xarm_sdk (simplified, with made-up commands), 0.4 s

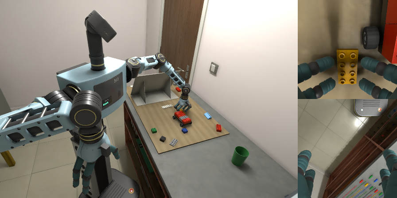R 350 -320 1253, 0 0 -100, 0 100 0, 112, tips 19 -66 131, 19 66 131, -19 66 131, -19 -66 131. L 318 601 882, 0 0 -100, -59 -81 0, 34, tips 19 25 110, 19 -25 110, -19 -25 110, -19 25 109. Base. Camera 624 -522 1702, -41 74 -53, 86 51 4
right.set_servo_cartesian([349.7, -320.3, 1252.9, 180.0, -0.1, 180.0])
right.set_gripper_position(850)
right.move_thumb(18.6, -65.9, 131.2)
right.move_index(18.6, 65.7, 131.2)
right.move_middle(-18.6, 65.7, 131.2)
right.move_ring(-18.6, -65.7, 131.2)
left.set_servo_cartesian([318.2, 600.7, 882.2, 179.8, -0.1, -36.1])
left.set_gripper_position(262)
left.move_thumb(18.6, 25.4, 109.7)
left.move_index(18.6, -25.3, 109.8)
left.move_middle(-18.6, -25.4, 109.7)
left.move_ring(-18.6, 25.1, 109.4)
base.move(0.0, 0.0, 0.0)

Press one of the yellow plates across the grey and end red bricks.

right.set_servo_cartesian([349.5, -320.3, 1252.9, 180.0, -0.1, 180.0])
left.set_servo_cartesian([317.9, 601.3, 872.3, 180.0, -0.1, -36.1])
left.set_gripper_position(152)
left.move_thumb(18.6, 17.5, 109.2)
left.move_index(18.6, -17.4, 109.4)
left.move_middle(-18.6, -18.0, 109.4)
left.move_ring(-18.6, 17.4, 109.1)
base.move(0.1, 0.2, 0.0)
